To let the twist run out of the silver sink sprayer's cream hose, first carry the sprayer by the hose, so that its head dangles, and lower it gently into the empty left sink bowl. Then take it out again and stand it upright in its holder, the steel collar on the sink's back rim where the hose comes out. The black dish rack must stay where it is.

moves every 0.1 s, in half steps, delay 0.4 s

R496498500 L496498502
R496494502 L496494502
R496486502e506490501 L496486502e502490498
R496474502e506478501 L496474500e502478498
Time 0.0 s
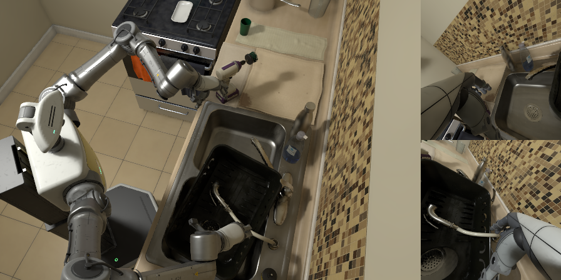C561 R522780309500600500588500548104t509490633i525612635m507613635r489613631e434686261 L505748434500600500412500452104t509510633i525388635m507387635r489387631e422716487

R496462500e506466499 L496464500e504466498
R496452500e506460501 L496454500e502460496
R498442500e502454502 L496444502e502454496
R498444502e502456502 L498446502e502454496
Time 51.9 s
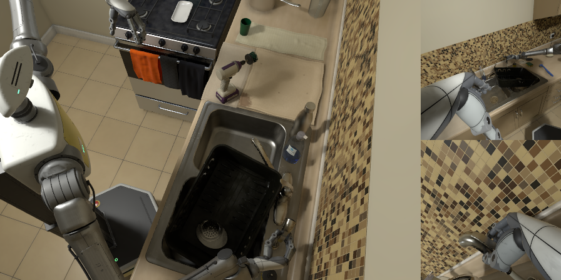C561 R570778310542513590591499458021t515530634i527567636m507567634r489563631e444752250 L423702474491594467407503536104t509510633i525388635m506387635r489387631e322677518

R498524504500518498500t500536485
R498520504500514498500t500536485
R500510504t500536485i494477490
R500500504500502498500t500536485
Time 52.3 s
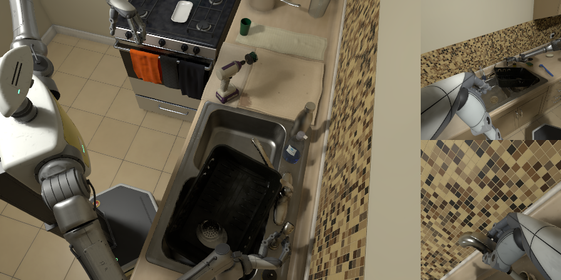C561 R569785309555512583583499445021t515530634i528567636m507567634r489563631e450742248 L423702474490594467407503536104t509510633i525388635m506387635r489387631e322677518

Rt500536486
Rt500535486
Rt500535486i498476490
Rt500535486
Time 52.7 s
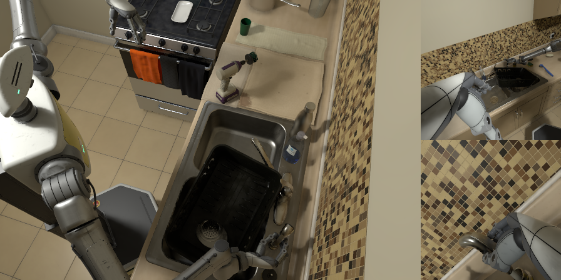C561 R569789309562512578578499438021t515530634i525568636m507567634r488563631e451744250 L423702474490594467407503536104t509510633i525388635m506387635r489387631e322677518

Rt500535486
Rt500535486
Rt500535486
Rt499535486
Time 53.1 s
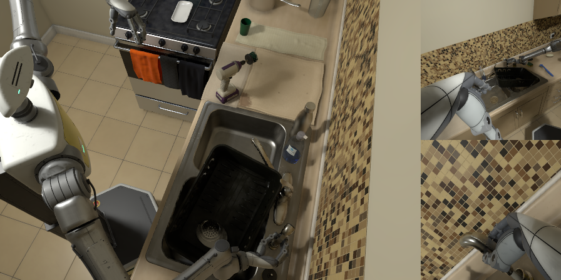C561 R569789309562513578578498438021t515530634i524568636m507567634r488563631e451744250 L423702474490594467407503536104t509510633i525388635m506387635r489387631e321677518

Rt499535486
Rt499535486
Rt499535486
Rt499535486
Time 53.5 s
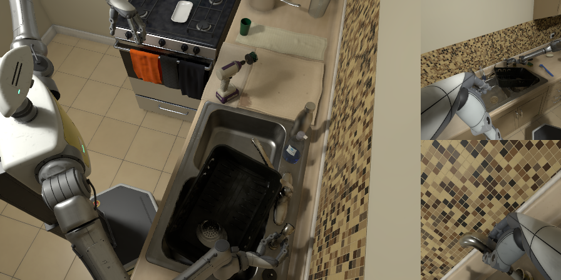C561 R569789309562512578578498438021t515530634i524568636m507567634r488563631e451744250 L423702474490594467407503536104t509510633i525388635m506387635r489387631e321677518

Rt499535486
Rt499535486
Rt499535486
R498500500498500498500t499535486
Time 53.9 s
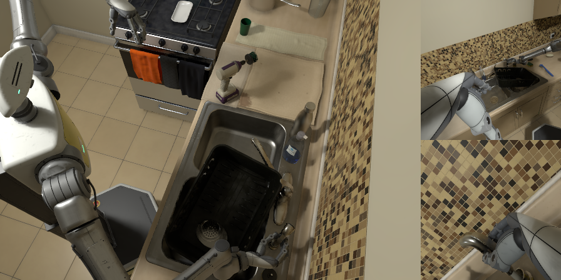C561 R569789309562512578578498438021t515530634i524568636m507567634r488563631e451744250 L423702474490594467407503536104t509510633i525388635m506387635r489387631e321677518

R496506500496500498500t498535486
R494510499494500497500t498535486
R494514499494500497500t498535486
R496516500494500497500t498535486
R496520500t498535486
R498520500t498535486
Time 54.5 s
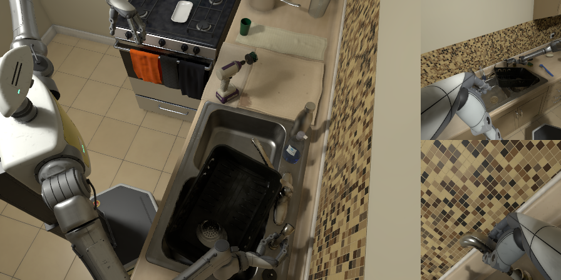C561 R569790309562514577578497438021t515530634i524568636m507567634r488562631e451744250 L423702474490594467407503536104t509510633i525388635m506387635r489387631e321677518

R498520500t498535486
R498520500t498535486
R496520500t498535486
R498518500t497535486
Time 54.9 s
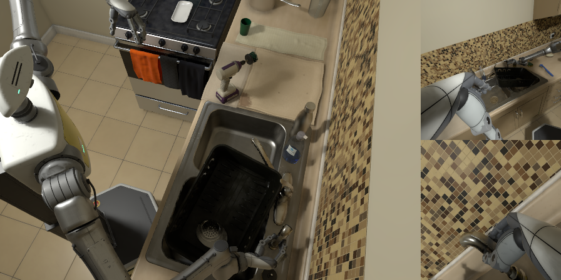C561 R569794309562516577578494438021t515530634i524568636m507567634r488562631e450747251 L423702474490594467407503536104t509510633i525388635m506387635r489387631e322677518

R498518500t497535486
R498514502t497535486
Rt497535486
Rt497535486
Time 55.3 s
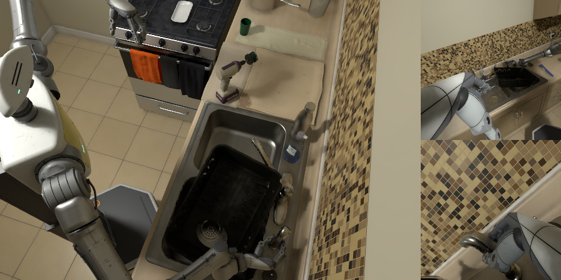C561 R569799309562516577579494438021t515530634i524568636m507567634r488562631e449751253 L423702474490594467407503536104t509510633i525388635m506387635r489387631e321677518

Rt497535486
Rt497535486
Rt497535486
Rt497535486
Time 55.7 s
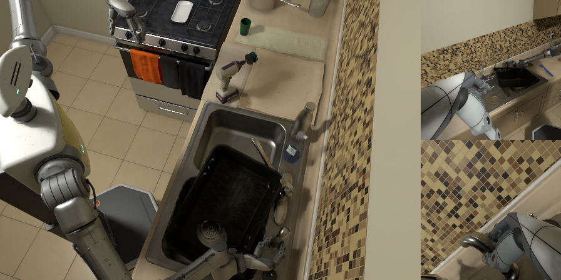C561 R568801309562515577578493438021t515530634i524568636m507567634r488563631e449754254 L423702474491594467407503536104t509510633i525388635m506387635r489387631e322677518

Rt496535486m499493498
Rt496535486
Rt496535486
Rt496535486
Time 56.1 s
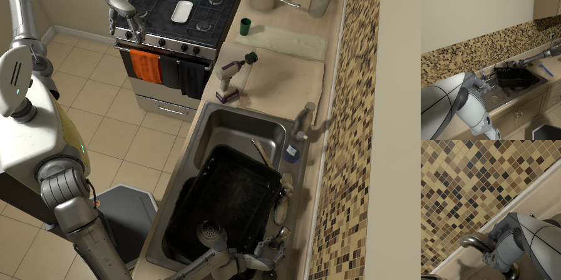C561 R568801309562515577578494438021t515530634i524568636m507567634r488562631e449754254 L423702474491594467407503536104t509510633i525388635m506387635r489387631e322677518

Rt496535486
Rt496535486
Rt496535486
Rt496535486
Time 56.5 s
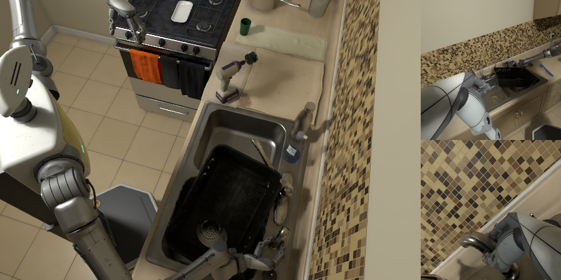C561 R568801309562515577578493438021t515530634i524568636m506567634r488562631e449754254 L423702474491594467407503536104t509510633i525388635m506387635r489387631e322677518

Rt495535486
Rt495535486
Rt495535486m500493497
Rt495535486
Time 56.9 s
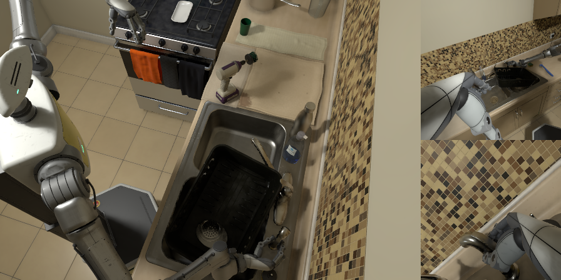C561 R568801309562515577578493438021t515530634i524568636m506567634r488562631e449754254 L423702474491594467407503536104t509510633i525388635m506387635r489387631e322677518

Rt495535486
Rt495535486
Rt495535486
Rt495534486
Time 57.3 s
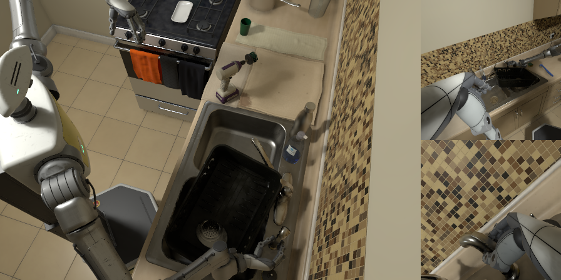C561 R568801309562515577578493438021t515530634i524568636m507567634r488562631e449754254 L423702474491594467407503536104t509510633i525388635m506387635r489387631e322677518

Rt494534486
Rt494534486
Rt494534486
Rt494534486
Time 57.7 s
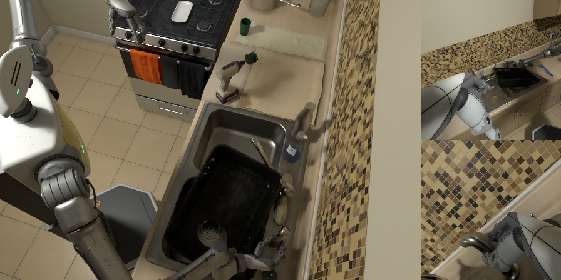C561 R568801309562515577578493438021t515530634i524568636m507567634r488562631e449754254 L423702474491594467407503536104t509510633i525388635m506387635r489387631e322677518

R500500500t494534486
Rt494534486
Rt494534486
R498500500t494535486
Rt494535486
R498498500t493534486
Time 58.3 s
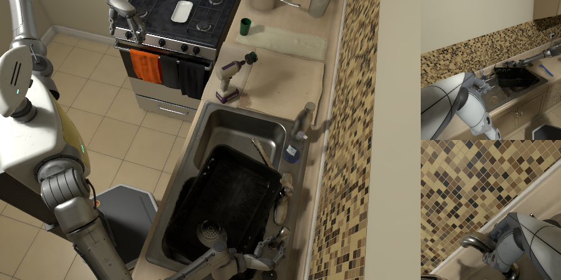C561 R569801309562516577578494438021t515530634i524568636m507567634r488562631e449754254 L423702474491594467407503536104t509510633i525388635m506387635r489387631e322677518

Rt493534486
Rt493534486
Rt493534486
R498498500t493534486
Rt493534486
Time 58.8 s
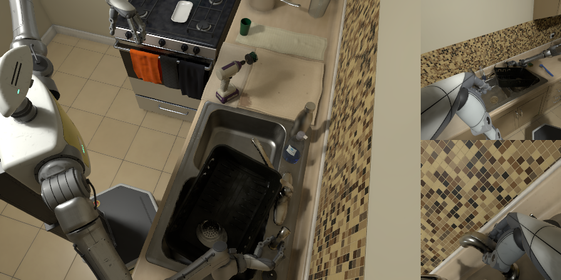C561 R568801308562516577578494438021t515530634i524568636m507567634r488562631e449753254 L423702474491594467407503536104t509510633i525388635m506387635r489387631e322677518

Rt493534486
Rt493534486
R498498500500500500500t497524492i499483493m499495498
Rt498507498i500495498m500499499r500499500
Rt500499500i500501500m500501500r500501500
hold
Ri499501500m500501500r500502500
Rt500500499i499501500m500501500r500502500
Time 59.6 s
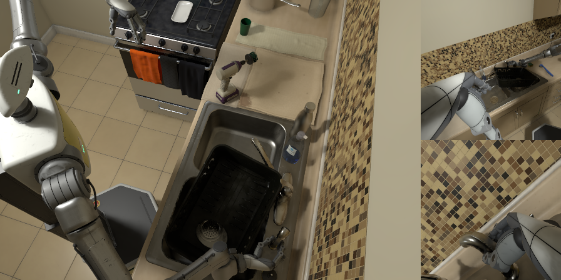C561 R568801308562516577578494438021t515530634i524568636m507567634r488562631e449753254 L423702474490594467407503536104t509510633i525388635m506387635r489387631e322677518

Rt500498500i499503500m500504500r500504500
Rt499495500i500508500m500507501r500510500
Rt499492500i501510500m500511501r500515500
Rt499491500i501511500m500512501r500515500
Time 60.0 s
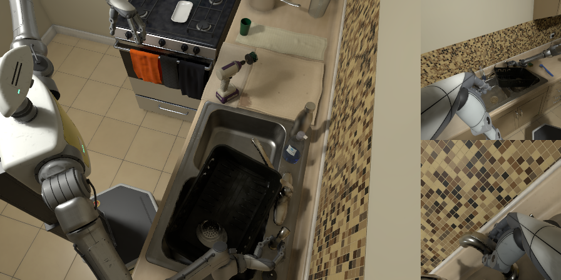C561 R568801308562516577578494438025t515528634i524570636m507568634r488564631e449753254 L423702474490594467407503536104t509510633i525388635m506387635r489387631e322677518

Rt499491500i501510499m500512500r500513500
Rt499493500i501508499m500508500r500509500
hold
Rm500502500
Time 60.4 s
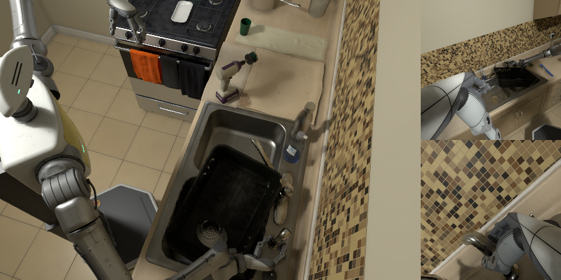C561 R568801308562516577578494438036t514523634i523577636m507575635r488573631e449753254 L423702474490594467407503536104t509510633i525388635m506387635r489387631e321677518

hold
hold
hold
hold
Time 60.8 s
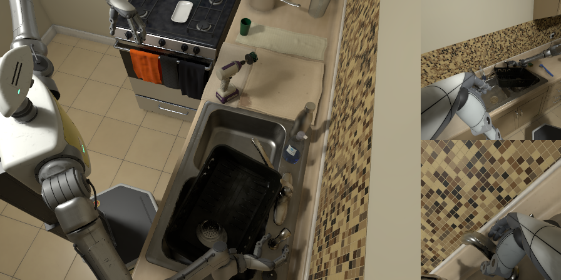C561 R568801308562516577578494438057t513514634i525588635m507587635r488587631e449753254 L423702474490594467407503536104t509510633i525388635m506387635r489387631e321677518

hold
hold
R498498502
hold
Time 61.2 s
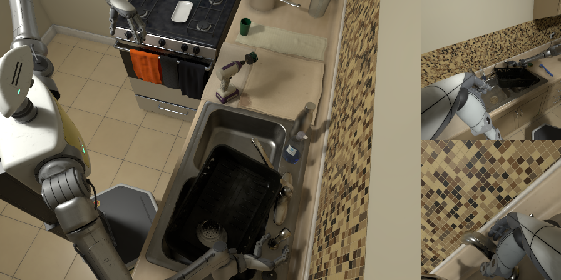C561 R568801308562516577578494438058t513514634i525588635m507588635r488588631e449753254 L423702474490594467407503536104t509510633i525388635m506387635r489387631e321677518

R498496502
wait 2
R496496500
R496484500
R494466497
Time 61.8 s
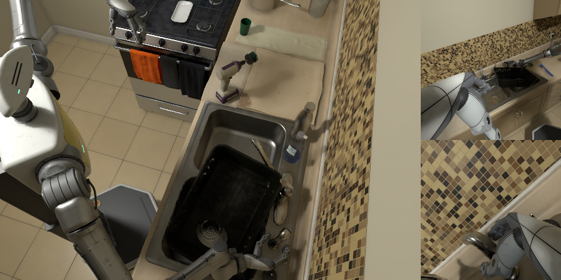C561 R568801309562516577578494438058t513514634i525588635m507588635r488588631e449753254 L423702474490594467407503536104t509510633i525388635m506387635r489387631e321677518

R487442488
R481424478
R472414466
R465410460
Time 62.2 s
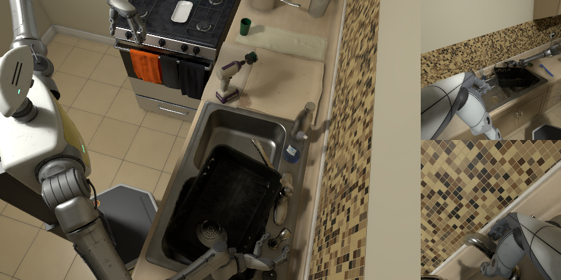C561 R568799309562516577578494438058t513514634i525588635m507588635r488588631e449752253 L423702474490594467407503536104t509510633i525388635m506387635r489387631e321677518

R461410455
R459414455
R461422455
R465432460
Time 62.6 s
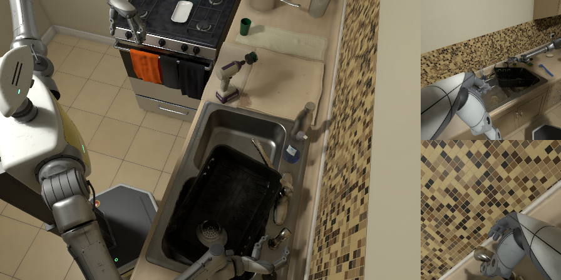C561 R564784303562516577578494438058t513514634i525588635m507588635r488588631e448738245 L423702474490594467407503536104t509510633i525388635m506387635r489387631e321677518

R472446468
R479462477
R488480486
R495492495
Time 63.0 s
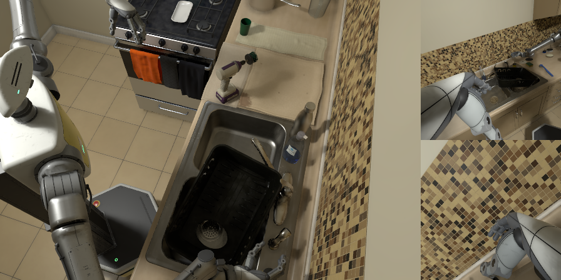C561 R556767294562516577578494438058t513514634i525588635m507588635r488588631e443716237 L423702474490594466407503536104t509510633i525388635m506387635r489387631e322677518

hold
hold
hold
hold
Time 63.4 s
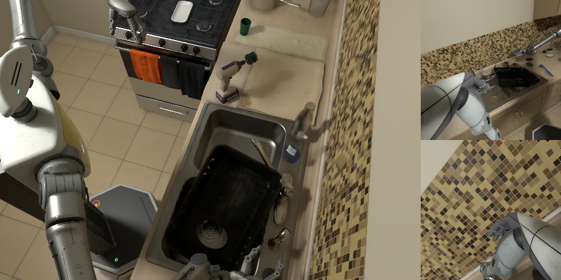C561 R553760290562516577578494438058t513514634i525588635m507588635r488588631e440704235 L423702474490594467407503536104t509510633i525388635m506387635r489387631e322677518

hold
hold
hold
hold
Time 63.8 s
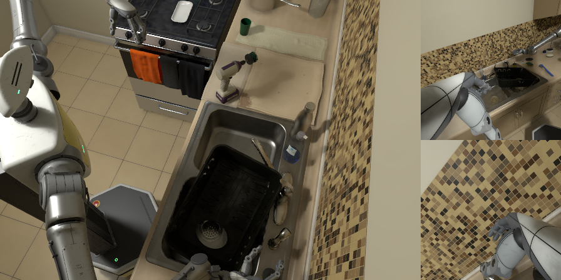C561 R553760290562516577578494438058t513514634i525588635m507588635r488588631e440704235 L423702474490594467407503536104t509510633i525388635m506387635r489387631e322677518

hold
hold
hold
hold
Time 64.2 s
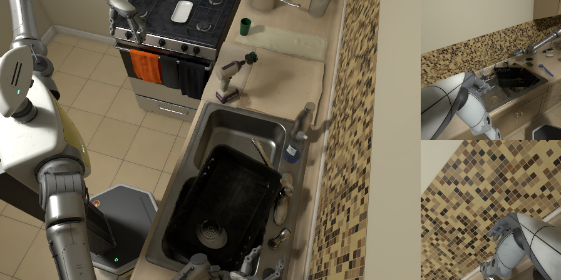C561 R553760290562516577578494438058t513514634i525588635m507588635r488588631e440704235 L423702474490594467407503536104t509510633i525388635m506387635r489387631e322677518

hold
hold
hold
hold
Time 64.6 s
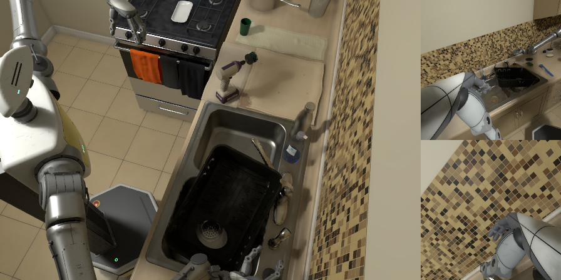C561 R553760290562516577578494438058t513514634i525588635m507588635r488588631e440704235 L423702474490594467407503536104t509510633i525388635m506387635r489387631e322677518

done
